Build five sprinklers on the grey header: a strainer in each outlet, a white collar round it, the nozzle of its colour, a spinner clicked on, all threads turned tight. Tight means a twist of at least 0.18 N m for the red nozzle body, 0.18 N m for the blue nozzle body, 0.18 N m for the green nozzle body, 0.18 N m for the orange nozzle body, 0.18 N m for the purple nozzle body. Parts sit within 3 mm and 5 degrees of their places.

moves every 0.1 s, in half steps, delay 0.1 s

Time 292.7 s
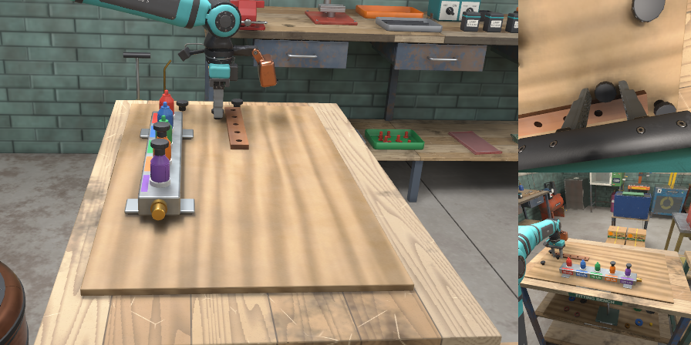C524 R482627629500600500491500600043

hold
R498498500500500500475
hold
hold
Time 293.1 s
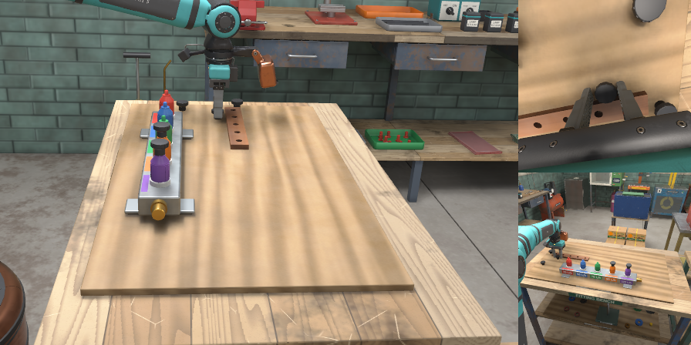C524 R481628629500600500491500600029

R498496498
R497494495
R496480491
R493464482
R489450461
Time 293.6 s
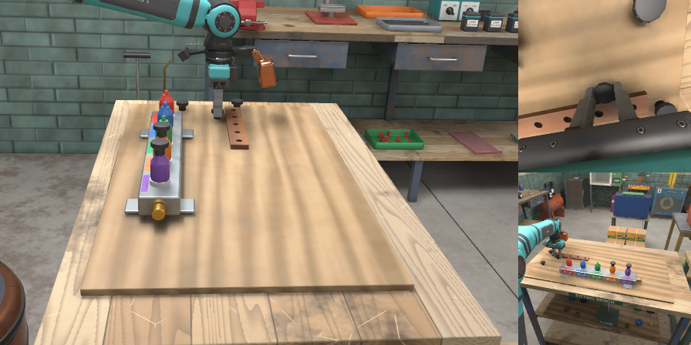C524 R481627629500600500491500600028

R483442436
R475438412
R470438397
R467442390
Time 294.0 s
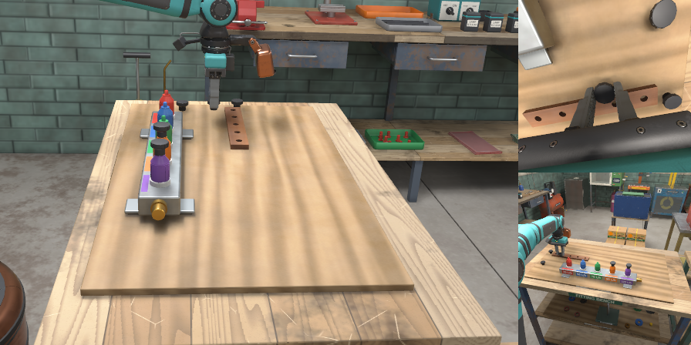C524 R479618620500600500491500600028

R468444386
R468448384
R468450384
R468454384
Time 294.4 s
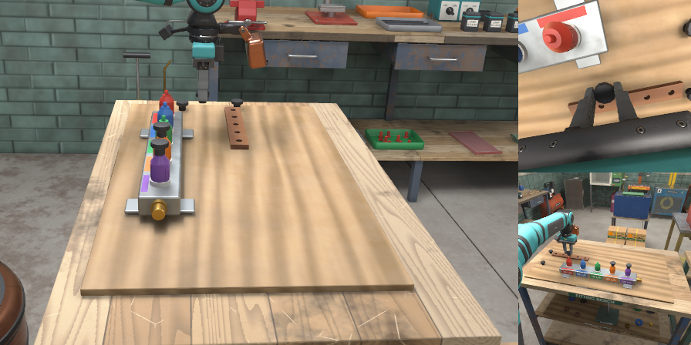C524 R473608600500600501491499600028

R468454384
R467456382
R467458382
R465464382
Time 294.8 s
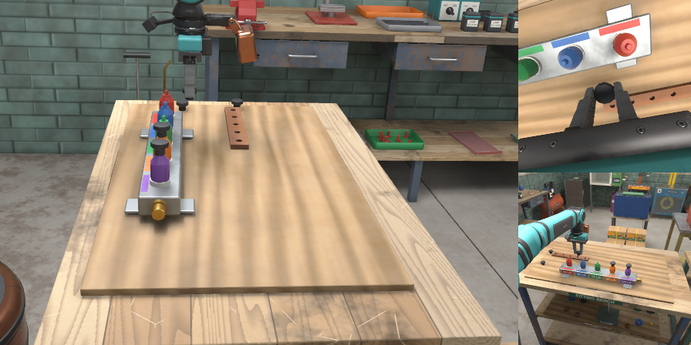C524 R467600577500600501491499600028

R467468382
R469474389
R473484402
R479502427
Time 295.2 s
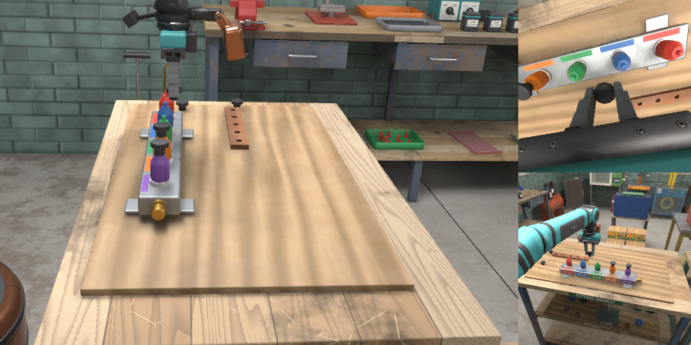C524 R462595559500600501491499600028

R483516450
R491520474
R494516489
hold
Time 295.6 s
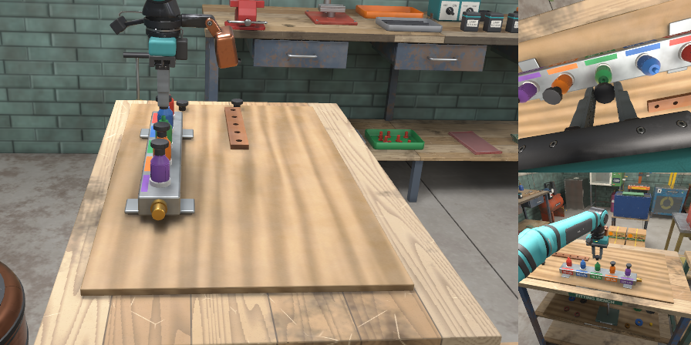C524 R459597548500600500491500600028

hold
hold
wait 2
R499498504
hold
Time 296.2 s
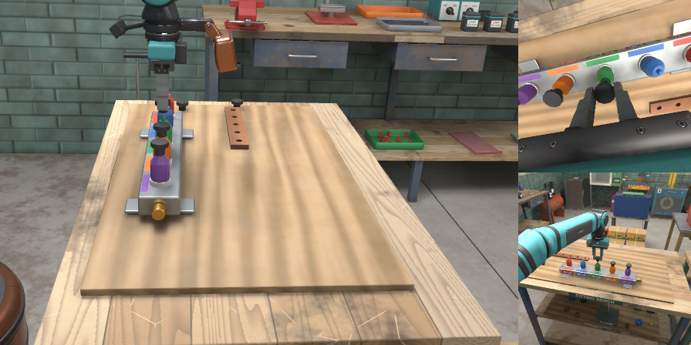C524 R459598548500600500491500600028

hold
R498498502
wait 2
R498500502
R498502502
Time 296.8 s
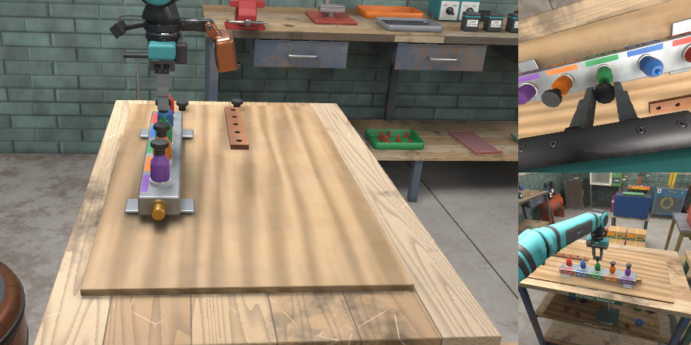C524 R459598548500600500491500600028

R498506500
R498508500
R498510500
R498512502
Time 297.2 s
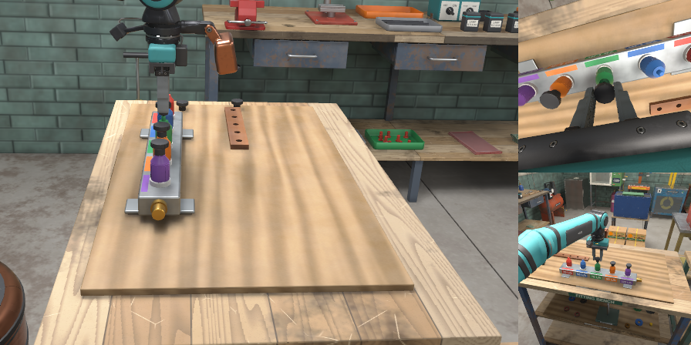C524 R459599548500600500491500600028

R498512502
R498512502
hold
R498502500
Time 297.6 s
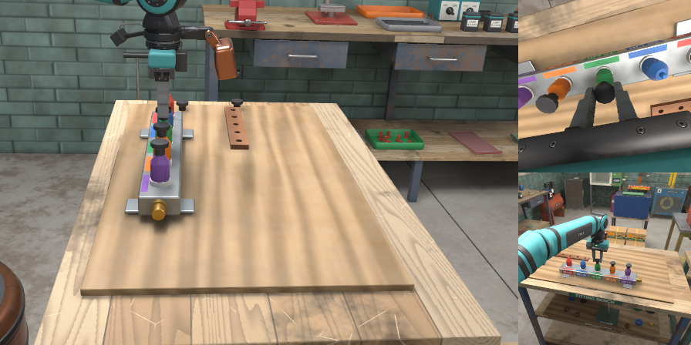C524 R459602548500600500491500600028

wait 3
R498510502
R498520502
R498528502
R498534502
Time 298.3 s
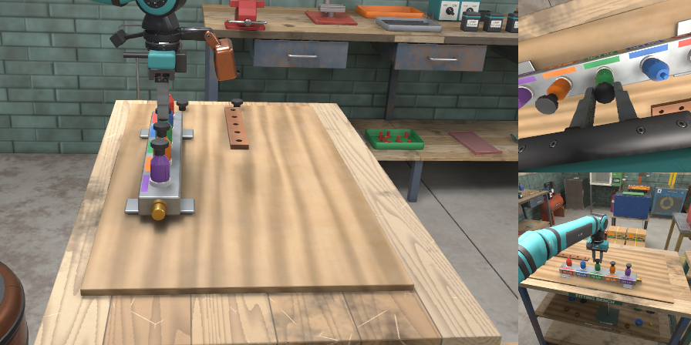C524 R459602548500600500491500600028

R498534502
R498532502
R498522502
R498510502
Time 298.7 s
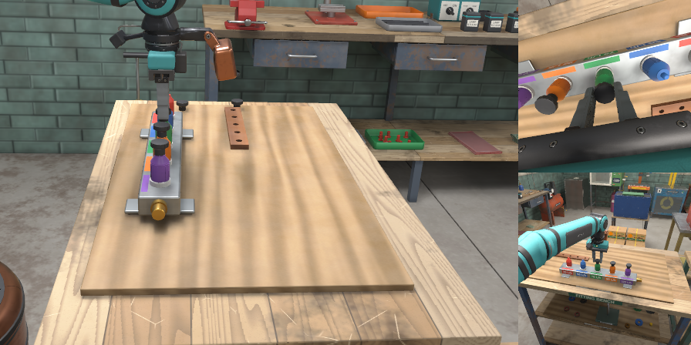C524 R459602548501600500491500600028

R498502502
R498496502
R498494502
hold
hold
R498496502
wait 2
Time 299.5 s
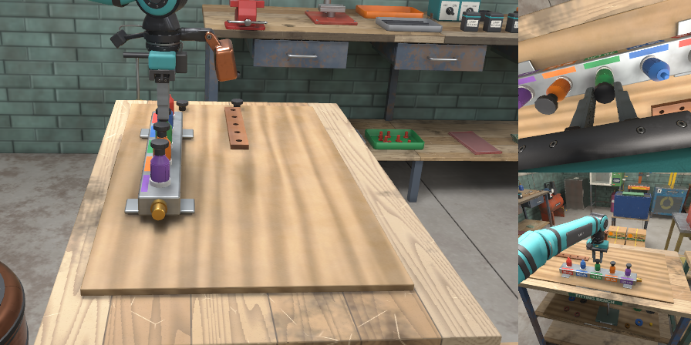C524 R459602548500600500491500600028

hold
R498498502500500500500
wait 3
R498498502500500500515
hold
hold
R498484502
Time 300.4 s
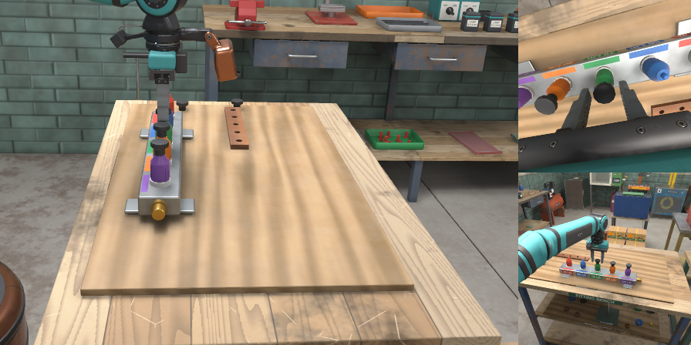C524 R459602548500600500491500600043

R497466504
R496446520
R496438546
R496446579
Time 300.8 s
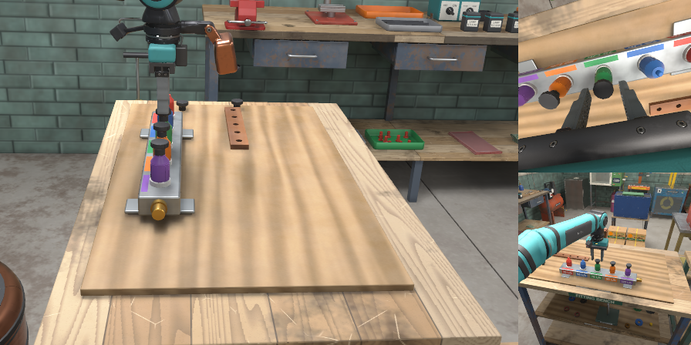C524 R459598549500600500491500600043

R497464607
R496486623
R497502630
R495514629
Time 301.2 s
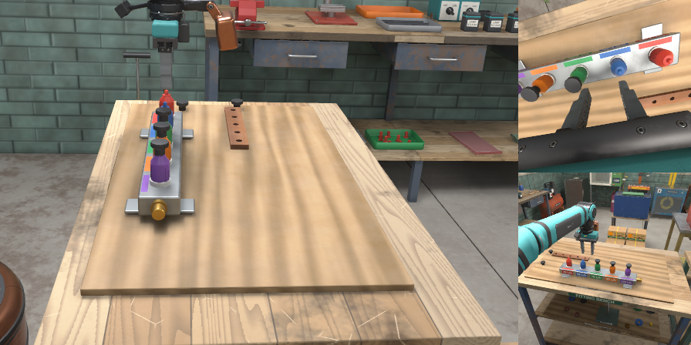C524 R459591565500600499491501600043

R497522630
R495528627
R495532627
R496536625
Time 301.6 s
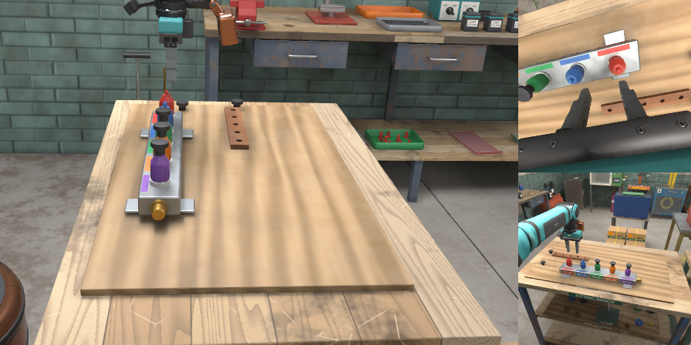C524 R459594588500600499491501600043

R496538625
R496542623
R494544621
R497550619
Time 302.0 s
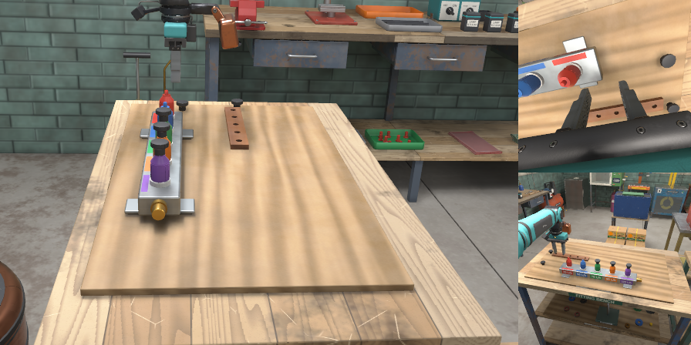C524 R458601610500600499491501600043

R497554617
R496554609
R497554597
R496550577
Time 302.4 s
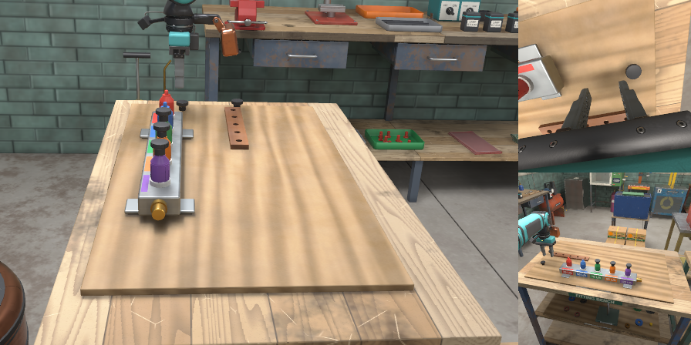C524 R458612634500600499491501600043

R497546552
R497536530
R498524512
R498512502
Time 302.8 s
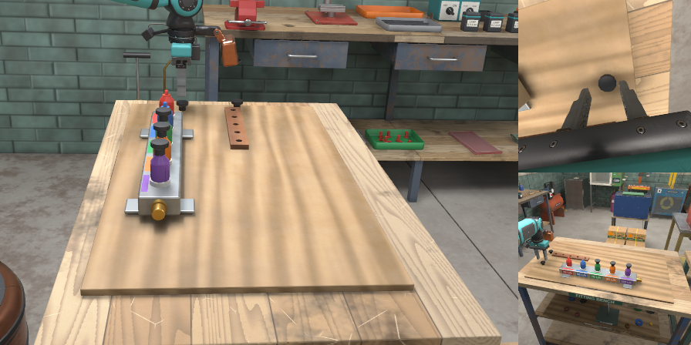C524 R458620643500600499491501600043

hold
hold
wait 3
R499496496
hold
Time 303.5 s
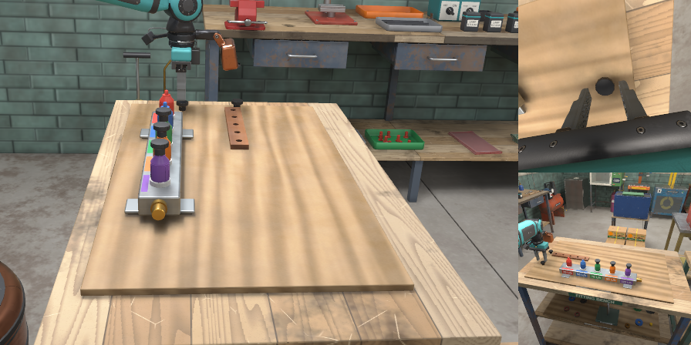C524 R458622643500600500491500600043

hold
hold
R498500498
R500516498
R500532500
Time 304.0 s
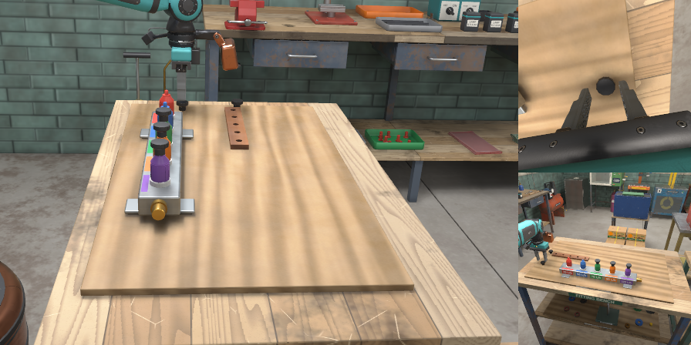C524 R458622643500600500491500600043

R500534500
R498524500
R498510498
hold
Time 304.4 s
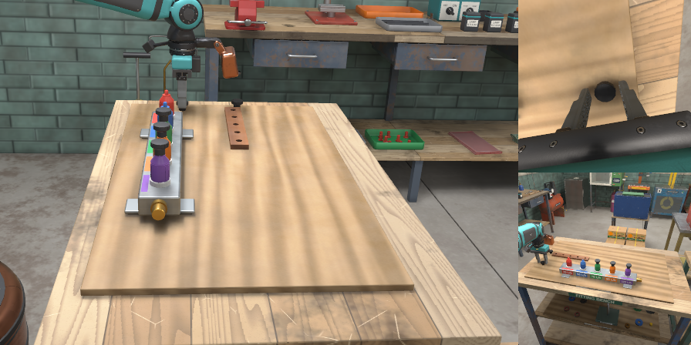C524 R458627643500600500491500600043

hold
R498498498500500500475
hold
hold
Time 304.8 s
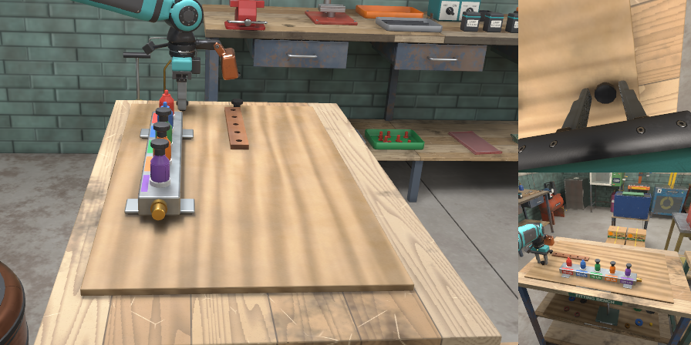C524 R458628643500600500491500600029

hold
R498494498
R499478496
R497458491
R497436473
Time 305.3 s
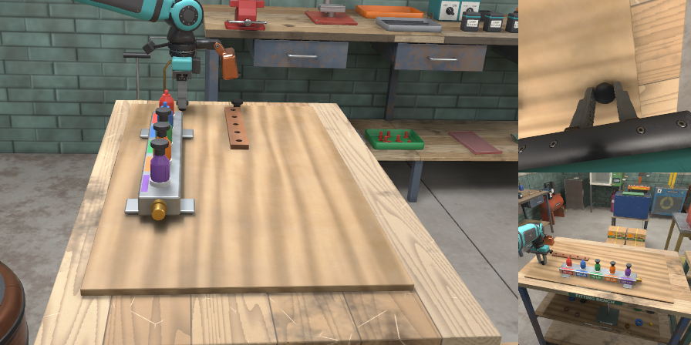C524 R458627643500600499491501600028

R497422451
R498416422
R497418402
R498426388
